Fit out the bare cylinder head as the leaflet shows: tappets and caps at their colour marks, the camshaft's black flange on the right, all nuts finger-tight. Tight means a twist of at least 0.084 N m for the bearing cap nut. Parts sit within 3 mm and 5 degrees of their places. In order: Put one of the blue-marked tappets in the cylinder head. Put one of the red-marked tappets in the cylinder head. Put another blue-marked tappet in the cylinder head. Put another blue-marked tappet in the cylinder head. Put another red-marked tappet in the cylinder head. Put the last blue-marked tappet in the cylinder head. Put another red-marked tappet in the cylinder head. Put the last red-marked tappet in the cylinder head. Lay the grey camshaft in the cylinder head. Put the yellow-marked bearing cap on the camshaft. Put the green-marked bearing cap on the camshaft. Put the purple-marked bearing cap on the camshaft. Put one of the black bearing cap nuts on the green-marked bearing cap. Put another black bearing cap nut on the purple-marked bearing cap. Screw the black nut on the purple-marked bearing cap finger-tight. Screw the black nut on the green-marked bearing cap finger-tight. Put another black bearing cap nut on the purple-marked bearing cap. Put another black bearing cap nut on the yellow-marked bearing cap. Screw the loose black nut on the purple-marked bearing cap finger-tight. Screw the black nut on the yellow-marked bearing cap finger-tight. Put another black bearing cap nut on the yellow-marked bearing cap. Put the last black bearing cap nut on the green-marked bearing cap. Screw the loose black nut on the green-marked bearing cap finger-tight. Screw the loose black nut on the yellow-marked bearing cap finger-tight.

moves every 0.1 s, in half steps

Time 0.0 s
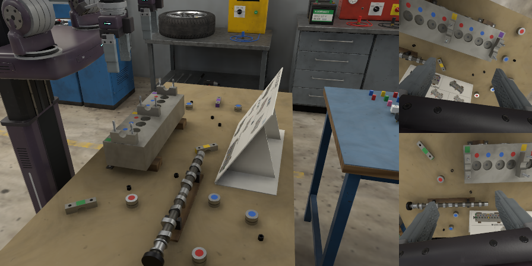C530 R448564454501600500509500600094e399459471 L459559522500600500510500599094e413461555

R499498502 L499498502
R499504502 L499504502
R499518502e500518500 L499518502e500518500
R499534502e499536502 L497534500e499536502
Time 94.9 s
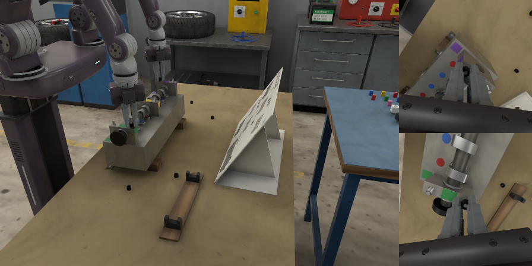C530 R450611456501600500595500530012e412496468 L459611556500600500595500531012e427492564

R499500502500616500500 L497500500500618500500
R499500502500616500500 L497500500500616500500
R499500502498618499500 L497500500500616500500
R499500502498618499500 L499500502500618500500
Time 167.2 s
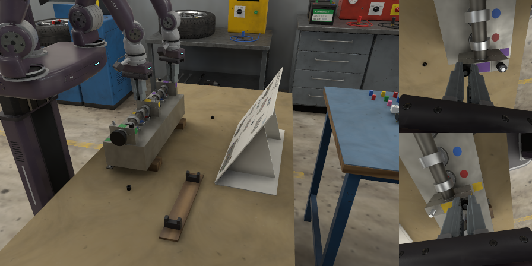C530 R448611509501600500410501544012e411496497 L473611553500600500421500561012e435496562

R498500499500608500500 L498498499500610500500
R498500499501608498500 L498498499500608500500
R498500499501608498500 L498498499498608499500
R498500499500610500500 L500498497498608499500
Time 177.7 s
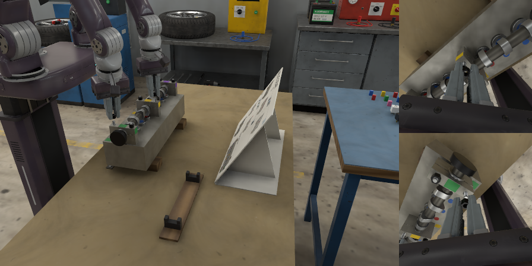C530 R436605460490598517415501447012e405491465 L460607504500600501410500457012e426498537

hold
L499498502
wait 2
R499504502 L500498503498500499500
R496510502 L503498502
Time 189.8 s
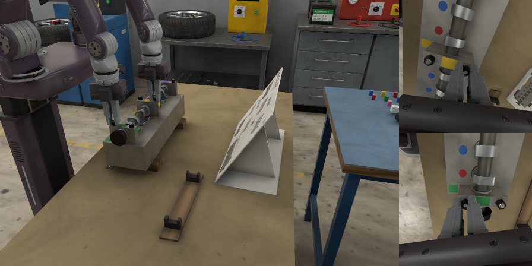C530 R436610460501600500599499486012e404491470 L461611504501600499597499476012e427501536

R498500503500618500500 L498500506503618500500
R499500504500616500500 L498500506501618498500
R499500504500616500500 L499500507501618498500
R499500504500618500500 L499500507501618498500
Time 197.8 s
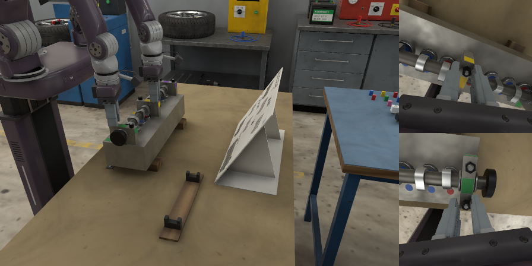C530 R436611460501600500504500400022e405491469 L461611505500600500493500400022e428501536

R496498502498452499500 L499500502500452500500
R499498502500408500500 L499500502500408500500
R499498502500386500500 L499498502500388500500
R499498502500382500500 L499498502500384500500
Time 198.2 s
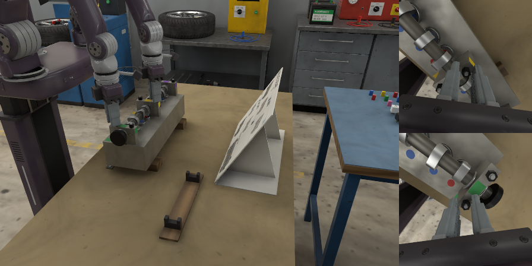C530 R436611460501600499565499424022e405491470 L461611505500600500556500417022e428501536

R499498502500382500500 L499498502500382500500
R499498502500382500500 L499498502500382500500
R497498500500382500500 L499498502500382500500
R497498500500384500500 L497498500500382500500
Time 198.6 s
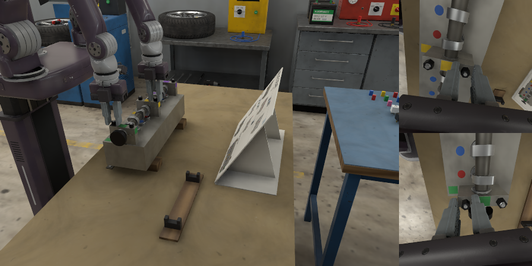C530 R436611460501600500600499502022e405491470 L461611505500600500600500490022e428501536

R499498502500384500500 L496498502500382500500
R499498502500382500500 L498498503500384500500
R498500503500382500500 L499498502500382500500
R498500503500384500500 L499498502500382500500
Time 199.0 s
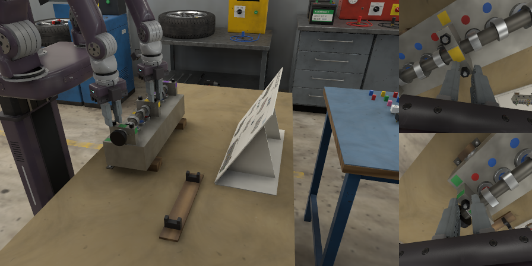C530 R436611460501600500563499577022e405491469 L461611505501600500571500570022e427501536

R499498502500382500500 L499500502500382500500
R499498502500382500500 L499500502500384500500
R499498502499384502500 L499498502500384500500
R499498502499382502500 L499498502498382499500
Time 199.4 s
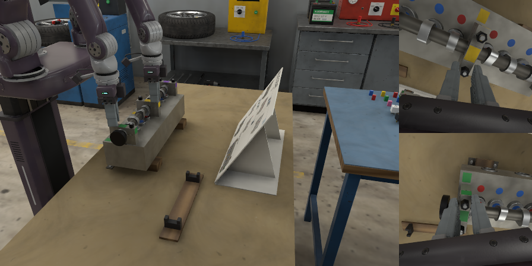C530 R436611460501600500492500600022e405491469 L461611505500600500503499600022e428501536

R499498502500382500500 L499498502498382499500
R499498502501384498500 L498498503500384500500
R497498500500384500500 L499498502500384500500
R497498500498382499500 L497498500498382499500
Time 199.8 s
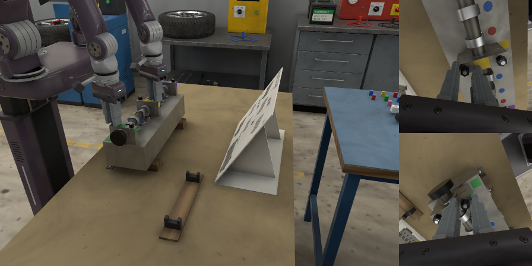C530 R436611460500600500413500549022e405491469 L461611505500600500419500558022e428501536

R499498502498382499500 L497498500498382499500
R498498503500384500500 L498498503500384500500
R499498502500384500500 L499498502500384500500
R499498502500390500500 L499498502498390499500
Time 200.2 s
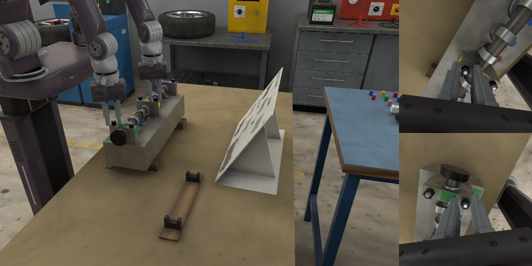C530 R436611460501600500403501475022e405491469 L461611505500600500401500486022e428501536

R499498502500430500500 L499498502498430499500
L499498502500474500500
hold
hold
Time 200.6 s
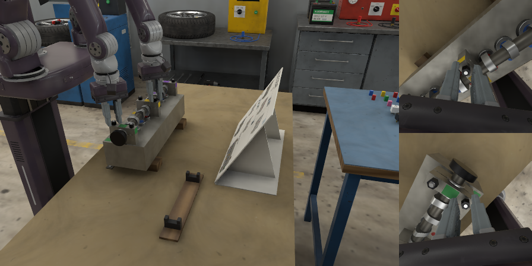C530 R436611460500600500415500447022e405491470 L461611505500600500410500456022e428501536

R499498502501500498478 L498500503500502500478
hold
L499498502
L499498502
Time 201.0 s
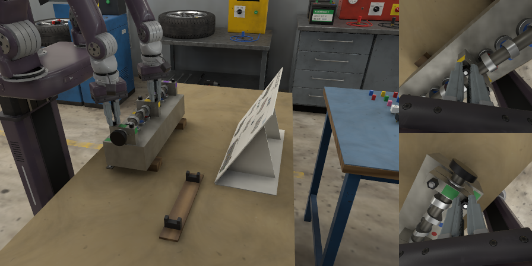C530 R436611460501600500415501447012e405491469 L461611505500600500410500457012e428501536

R499498502500508500500 L499498502500508500500
R499498502500548500500 L499498502500548500500
R499498502499592502500 L499498502500592500500
R499498502499612502500 L499498502500612500500
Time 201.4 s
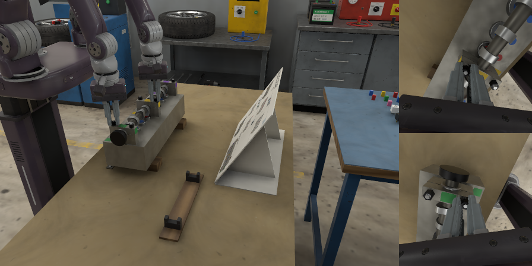C530 R436611460500600500401500489012e405491469 L461611505500600500400500501012e428501536

R499498502498616499500 L499498502500616500500
R499500502498618499500 L497498500500618500500
R499500502500618500500 L496498502500618500500
R499500502500618500500 L496498502500618500500
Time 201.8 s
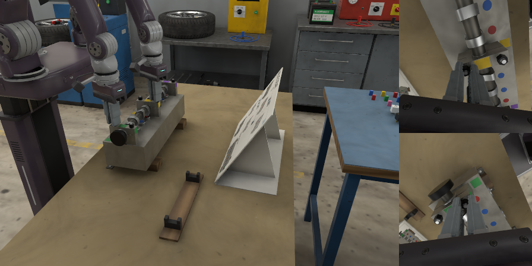C530 R436611460501600500428501569012e405491470 L461611505501600500436501577012e428501536

R498500503500618500500 L496498502500618500500
R498500503500618500500 L495498503502616501500
R498500503500618500500 L495498503502616501500
R498500503500616500500 L495498503502618501500
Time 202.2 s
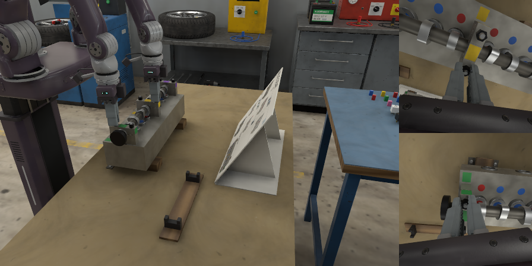C530 R436611460501600500507500600012e405491470 L461612504501600500518500598012e428501536

R498500503500616500500 L495498503502618501500
R498500503500618500500 L493498505502618501500
R498500503500618500500 L495498506502616501500
R498500503500618500500 L495498506502616501500
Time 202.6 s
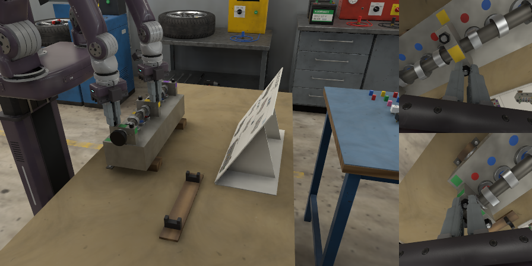C530 R436611460500600500581500559012e405491469 L461612504501600499587500550012e428501536

R498500503500618500500 L495498506500618500500
R498500503500618500500 L497498508500618500500
R498500503498618499500 L497498508503616500500
R498500503500618500500 L497498508503618500500
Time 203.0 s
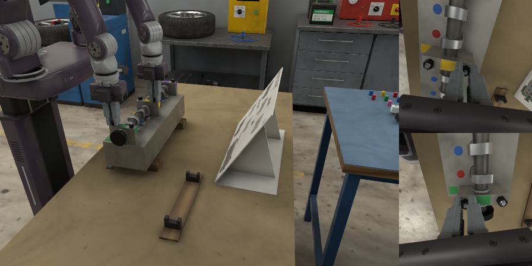C530 R436611460501600500597499475012e405491469 L461612504500600500594500465012e428501536

R498500503500616500500 L499498507501618498500
R499500504500616500500 L499498507501616498500
R499500504500618500500 L499498507501616498500
R499500504499618502500 L499498507501618498500
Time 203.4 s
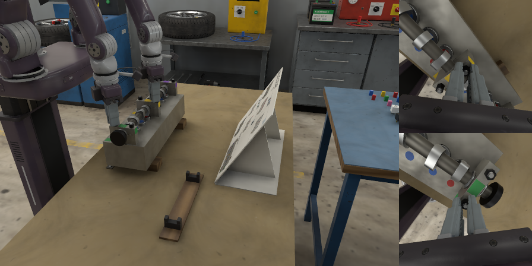C530 R436611460501600500544500410012e405491469 L460612504500600500534500406012e428501536

R499500504499610502500 L501498506500610500500
R499500504500568500500 L501498506500570500500
R500500503500526500500
hold
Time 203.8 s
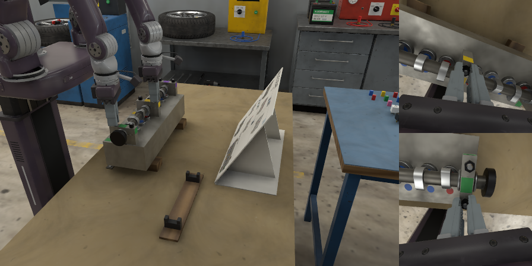C530 R436611460500600500503500400012e405491469 L460612505500600500492500400012e428501536

hold
R500500503498498499510 L502498504501500498510
hold
R498498503 L499498504
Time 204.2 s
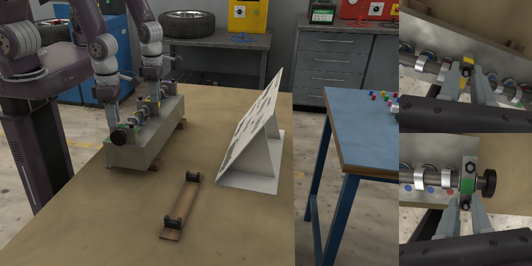C530 R436611460501600500504499400022e406492469 L461612505500600500492500400022e428501536

hold
R496498502501492498500 L496498502500490500500
R497498500500452500500 L497500500500450500500
R499498502500408500500 L499500502500408500500
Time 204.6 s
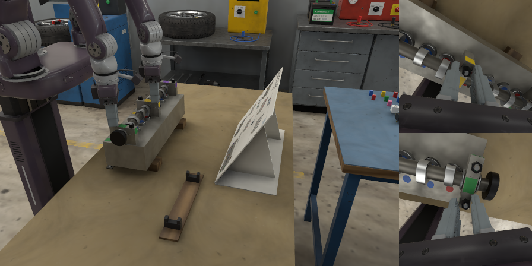C530 R436611460501600500518500402022e405491469 L460612505500600500508500400022e428501536

R500498503500386500500 L499498502498388499500
R499498502500384500500 L499498502498382499500
R499498502500384500500 L499498502500382500500
R499498502500382500500 L499498502500382500500
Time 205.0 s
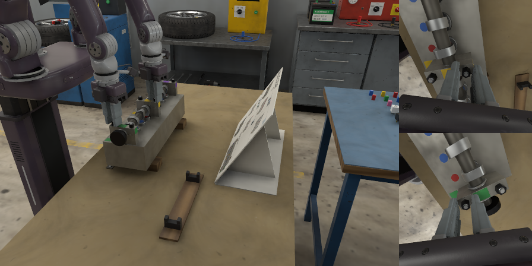C530 R436611460501600500586499449022e405491469 L461612505501600500580499440022e428501536

R499498502500382500500 L499498502500384500500
R499498502500382500500 L499498502500384500500
R499498502500382500500 L499498502500382500500
R497500500500384500500 L499500502500382500500
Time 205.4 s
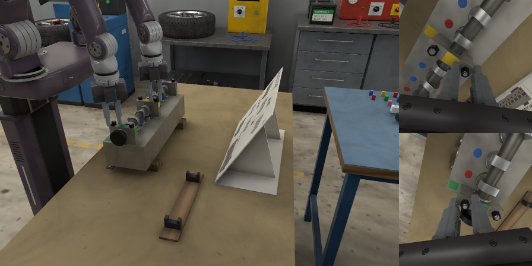C530 R436611460501600500590499543022e405491469 L461612505501600500594499533022e428501536

R497500500500384500500 L498500503500382500500
R498498503500382500500 L498498503498384499500
R498498503500382500500 L499498502498384499500
R499498502500382500500 L497498500499382502500
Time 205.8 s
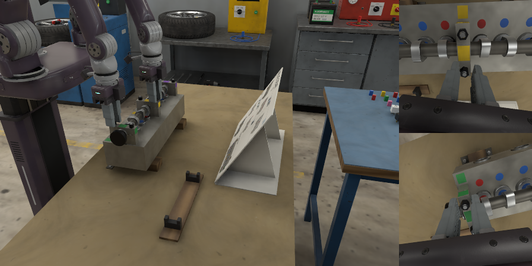C530 R436611460501600500525500597022e405491469 L461612505501600500535500594022e428501536

R499498502500382500500 L497498500499382502500
R499498502500384500500 L499498502500384500500
R499498502500382500500 L499498502500382500500
R499498502498382499500 L499498502498382499500
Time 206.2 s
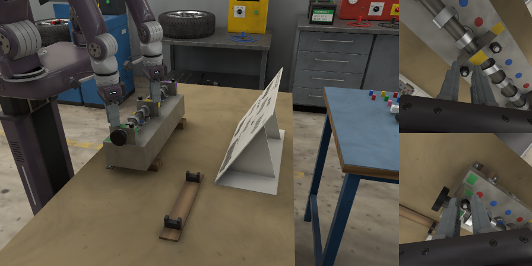C530 R436611460501600500441500581022e405491469 L461612505500600500451500587022e428501536

R499498502498384499500 L499498502498384499500
R497498500500384500500 L498498503500384500500
R499498502500382500500 L499498502500382500500
R499498502500382500500 L499498502500382500500
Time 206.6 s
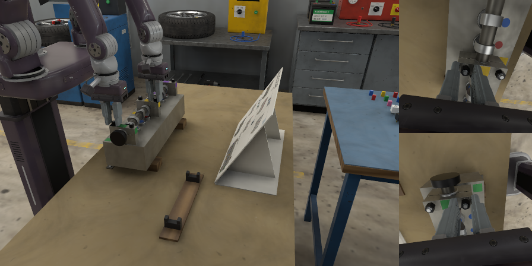C530 R436611460501600500400501507022e405491469 L461612505500600500402500518022e428501536

R499498502498382499500 L499498502500382500500
R499498502498392499500 L499498502500392500500
R498498503500432500500 L497500500500432500500
R499498502500474500500 L497500500501474498500
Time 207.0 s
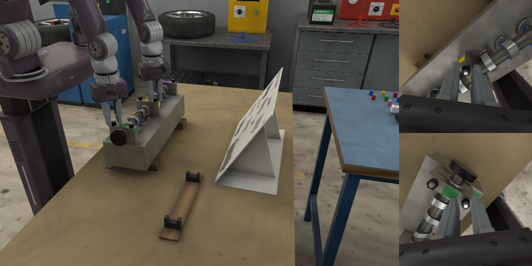C530 R436611460501600500415500447022e405491470 L461612505500600500410500457022e428501536

L499498502
R497498500
hold
hold
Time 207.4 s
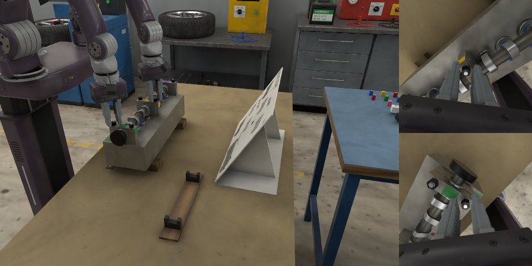C530 R436611460501600500415501447022e405491469 L461612505500600501410501456022e428501536

R499498502500500500478 L498498503498500499478
hold
hold
hold
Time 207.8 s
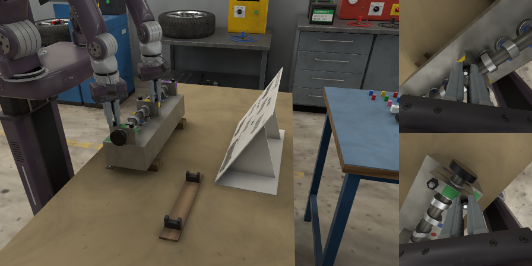C530 R436611460501600500416501447012e405491469 L461612505501600500410501456012e427501536

R498500503500526500500 L499500502500524500500
R498500503500568500500 L499500502500568500500
R498500503500598500500 L499500502500598500500
R498500503500608500500 L499500502500608500500
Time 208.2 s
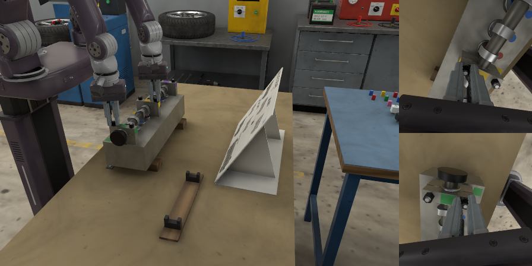C530 R436611460501600500400501496012e405491469 L461612505501600500400501507012e428501536

R498500503500610500500 L499500502502608501500
R498500503500608500500 L498500503502608501500
R498500503500608500500 L496500502500610500500
R498500503500608500500 L496500502500610500500
